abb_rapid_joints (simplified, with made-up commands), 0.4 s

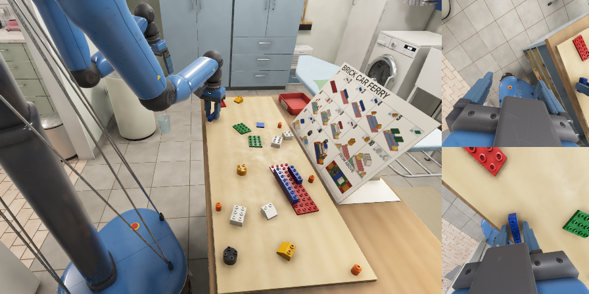R joints -29 20 76 0 -96 -1, 500 20 31, 0 0 -100, 50 -86 0, 31. L joints 15 -3 129 0 -114 5, 413 304 159, 21 6 -98, 34 -94 2, 94. Torso joints 781. Base. Camera 27 -714 531, 46 65 -61, 82 -57 2
T_ROB_R: MoveAbsJ [-29.4,20.5,75.6,-0.2,-96.0,-0.8], v10, fine, tool0;
T_ROB_R: g_MoveTo 31.3;
T_ROB_L: MoveAbsJ [14.9,-3.0,129.1,0.0,-113.9,5.4], v10, fine, tool0;
T_ROB_L: g_MoveTo 94.0;
Set_torso [780.5];
Set_base [0.0,0.0,0.0];

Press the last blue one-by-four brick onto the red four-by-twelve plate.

T_ROB_R: MoveAbsJ [-29.4,20.4,75.6,-0.2,-95.9,-0.8], v10, fine, tool0;
T_ROB_R: g_MoveTo 0.3;
